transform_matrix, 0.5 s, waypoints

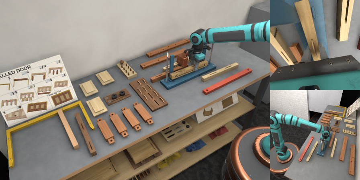R 620 288 53, -1 4 -100, -99 -14 0, 26. Base. Camera -362 1011 915, 72 -21 -66, -35 -93 -8
matrix: 0.136 -0.991 -0.006 0.620 -0.990 -0.136 0.036 0.288 -0.037 0.001 -0.999 0.053; gripper: 0.026
base: 0.000 0.000 0.000

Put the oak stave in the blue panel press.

matrix: 0.136 -0.991 0.000 0.621 -0.991 -0.136 0.008 0.288 -0.008 -0.001 -1.000 0.042; gripper: 0.000
